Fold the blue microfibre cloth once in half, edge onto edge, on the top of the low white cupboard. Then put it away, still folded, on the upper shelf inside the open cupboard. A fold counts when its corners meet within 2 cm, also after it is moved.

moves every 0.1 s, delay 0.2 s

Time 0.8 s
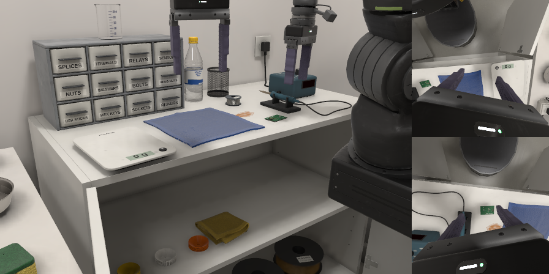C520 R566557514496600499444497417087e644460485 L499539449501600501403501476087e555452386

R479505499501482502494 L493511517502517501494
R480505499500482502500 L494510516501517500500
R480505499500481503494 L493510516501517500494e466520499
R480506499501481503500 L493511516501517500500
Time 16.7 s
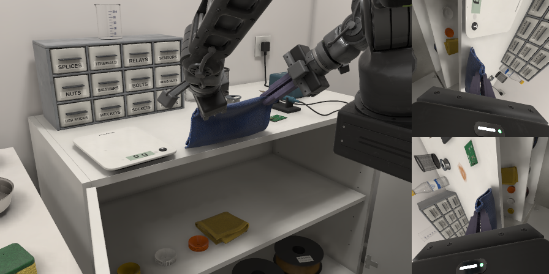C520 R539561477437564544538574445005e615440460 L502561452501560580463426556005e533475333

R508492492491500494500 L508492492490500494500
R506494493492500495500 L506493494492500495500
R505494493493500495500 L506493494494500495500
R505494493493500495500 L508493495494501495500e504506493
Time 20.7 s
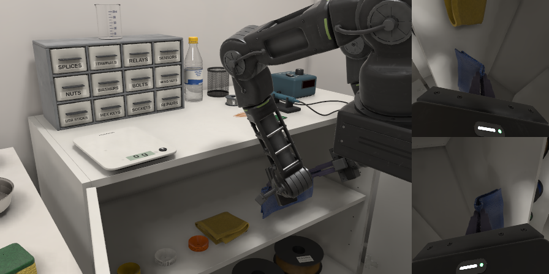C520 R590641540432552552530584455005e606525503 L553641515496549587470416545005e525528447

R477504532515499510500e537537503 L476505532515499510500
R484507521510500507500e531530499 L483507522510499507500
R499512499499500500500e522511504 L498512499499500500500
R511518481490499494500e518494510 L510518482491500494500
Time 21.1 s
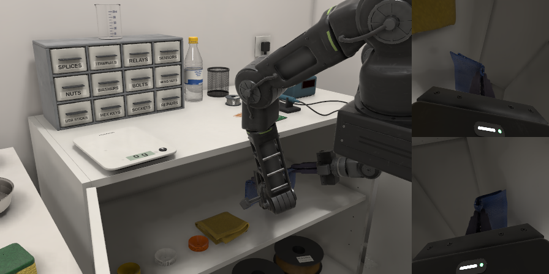C520 R581643555426529562516596475005e626538511 L543643530490527596483405525005e533543445

R515522473487499492500e520492511 L516521475488500492500
R517525471487499492500e518495508 L518524473487500491500
R518526470488499492500e510498504 L519526472487500491500
R517525472488499492500 L518526474488500492500
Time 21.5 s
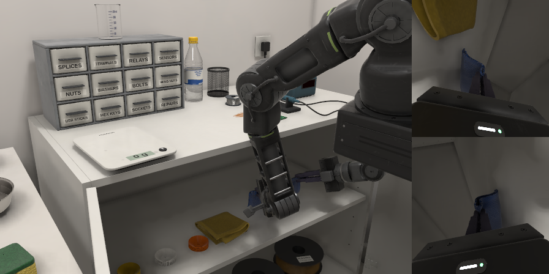C520 R585652548429542557524590463005e636539514 L548651522493539592476410537005e533544445

R515523476488500492500 L516523477489500493500
R512519481489500492500 L513519481490500493500
R510515485491500493500 L510515485491500494500
R507510489493500495500 L507511489493500495500
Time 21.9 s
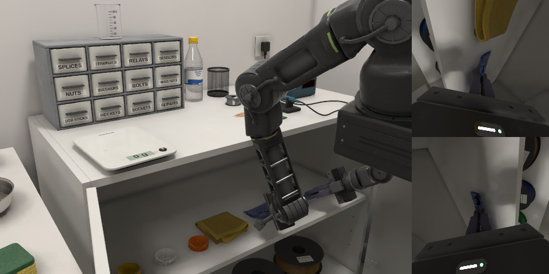C520 R592663537435559548534579448005e638539515 L555662512498555583465421551005e533545444

R504504494
L501500498
L500499499
hold
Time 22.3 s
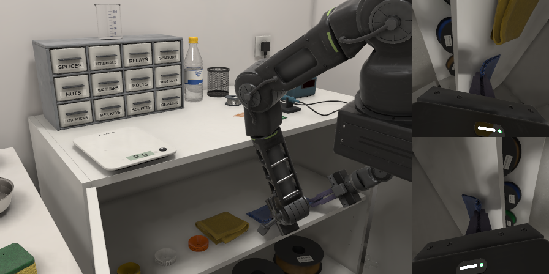C520 R595667533439567542538572442005e637538515 L558666508501562579461428557005e532544444

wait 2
R499500499 L499499500
hold
R499499499
hold
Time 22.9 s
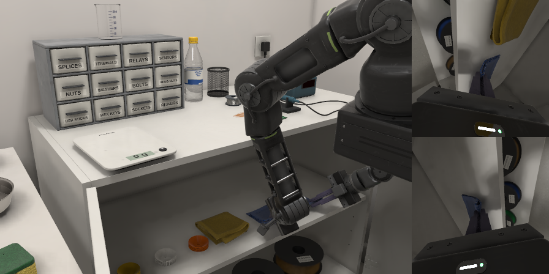C520 R595667533439567542538572442005e637538515 L557666508501562579461428557005e532544444

hold
R500499500500500500527 L500500499500500500527
hold
hold
hold
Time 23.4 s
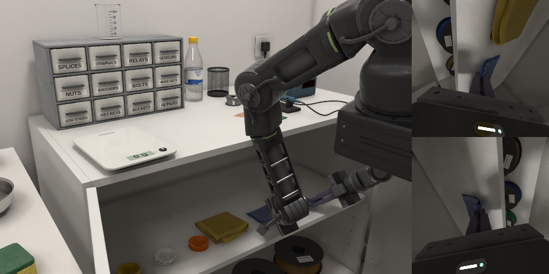C520 R594667533439566543538572442005e637538515 L557666508501562579461428557005e532544444

hold
hold
hold
hold
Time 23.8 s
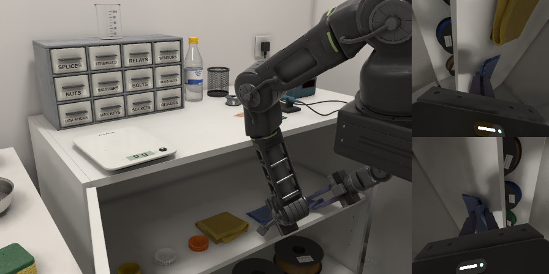C520 R595667533439567542538572442029e637538515 L557666508501562579461428557005e532544444

hold
hold
hold
hold
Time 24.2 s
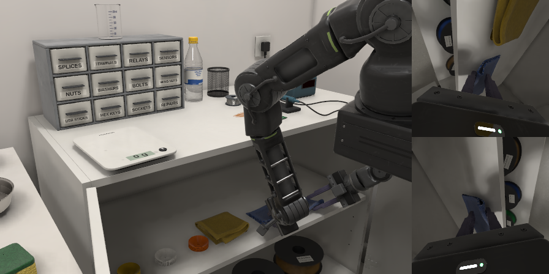C520 R595667533439567542538572442032e637538515 L557666508501562579461428557030e532544444

R501499499 L501498499
R507494490498500499500 L506494491498500499500
R514488480496500498500 L513487480496500497500
R517480475495500496500 L518480474494500496500
R519475472493500495500 L519475472493500495500
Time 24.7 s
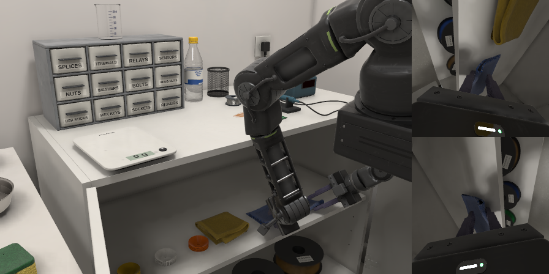C520 R596666531439568541539571441032e637536516 L558665506502563578461429558032e531543444

R519472472492499495500 L520472473493500495500
R518471473492499495500 L519471474492500494500e486470502
R516474476493500495500 L516474477493501495500
R512478481494500496500 L513478481495501496500
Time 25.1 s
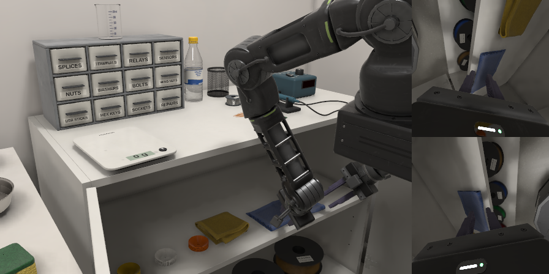C520 R604656519444575534543562435032e637524520 L567655494506570571456438565032e526531447

R507486489496500498500 L509487489497500497500
hold
L501499499
R500500499
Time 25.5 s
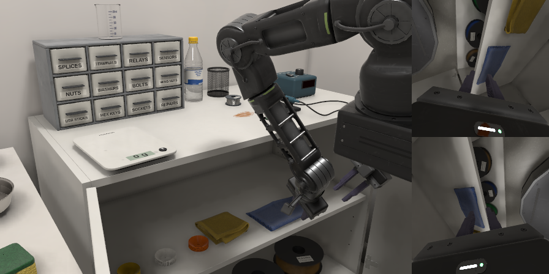C520 R609646511448581527547553429032e636512522 L572646486511575565453447570032e522522447

hold
hold
hold
hold
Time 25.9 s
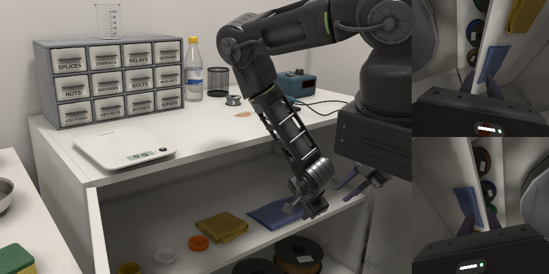C520 R609646511448581527547553429032e636512522 L572646486511575565452447570032e522522447

hold
hold
hold
hold
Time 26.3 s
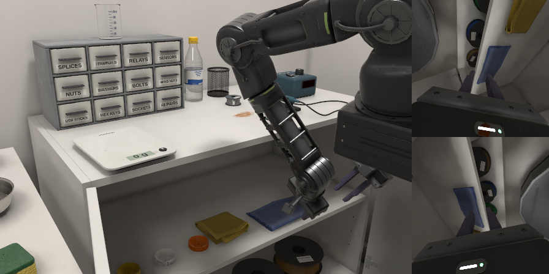C520 R609646511448581527547553429032e636512522 L572646486511575565452447570032e522522447

hold
hold
hold
hold
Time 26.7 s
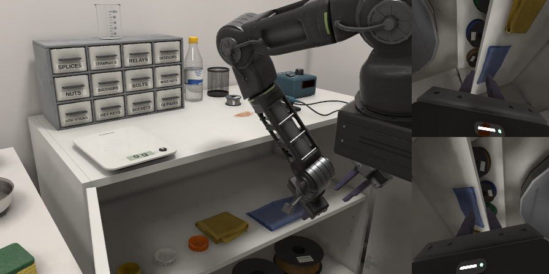C520 R609646511448581527547553429032e636512522 L572646486511575565452447570032e522522447

done
